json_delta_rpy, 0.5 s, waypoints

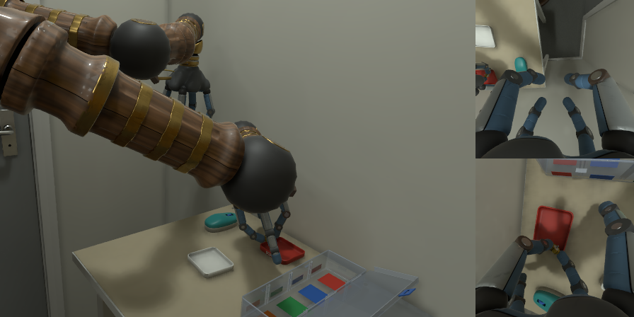R 779 -68 849, 28 -16 -95, -82 47 -32, 18, tips 0 -18 178, 116 0 177, 0 20 179, -116 0 177. L 706 268 1078, 0 1 -100, -73 68 1, 60, tips 0 40 179, 40 0 178, 0 -40 179, -39 0 179. Camera 130 -756 1366, 58 75 -31, 81 -59 7

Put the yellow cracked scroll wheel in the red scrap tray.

{"right": {"position": {"x": 1.1, "y": -0.5, "z": -4.0}, "rotation": {"roll": 0.1, "pitch": -0.2, "yaw": 0.0}, "thumb": {"thumb_x": 0.0, "thumb_y": -1.0, "thumb_z": 0.0}, "index": {"index_x": 0.6, "index_y": 0.0, "index_z": -0.7}, "middle": {"middle_x": 0.0, "middle_y": 0.1, "middle_z": 0.1}, "ring": {"ring_x": -0.7, "ring_y": 0.0, "ring_z": -0.1}}, "left": {"position": {"x": 0.0, "y": 0.1, "z": 0.1}, "thumb": {"thumb_x": 0.0, "thumb_y": -0.4, "thumb_z": -0.2}, "index": {"index_x": -0.4, "index_y": -0.1, "index_z": 0.2}, "middle": {"middle_x": 0.0, "middle_y": 0.0, "middle_z": 0.2}, "ring": {"ring_x": 0.0, "ring_y": 0.0, "ring_z": 0.2}}}
